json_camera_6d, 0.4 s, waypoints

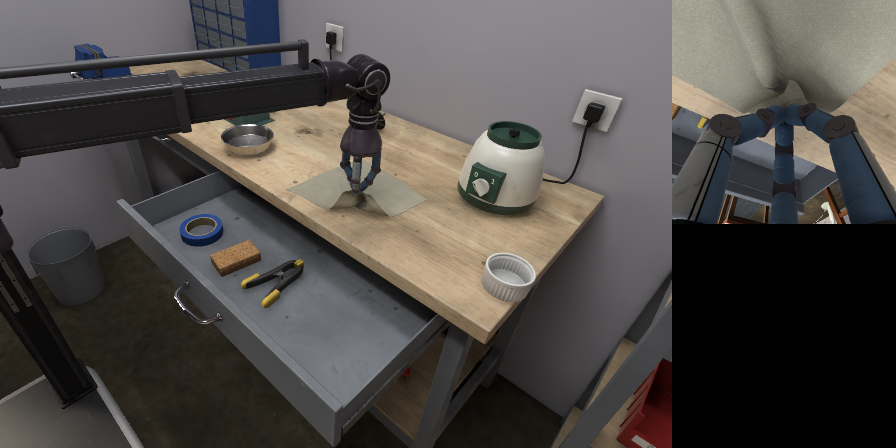R 50 -87 945, -3 79 61, 73 43 -52, 0, tips 0 -8 146, 7 4 146, -8 5 147. Camera 727, 3 -79 -61
{"arm": {"position": [0.050, -0.087, 0.945], "rotation": [0.678, -0.427, 0.598, 0.734, 0.431, -0.524], "gripper": 0.000, "thumb": [0.000, -0.008, 0.146], "index": [0.007, 0.004, 0.146], "middle": [-0.008, 0.005, 0.147]}}

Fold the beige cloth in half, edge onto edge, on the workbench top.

{"arm": {"position": [0.060, -0.147, 1.024], "rotation": [0.814, -0.336, 0.474, 0.580, 0.511, -0.634], "gripper": 0.030, "thumb": [0.000, 0.016, 0.130], "index": [-0.022, -0.013, 0.122], "middle": [0.023, -0.013, 0.121]}}
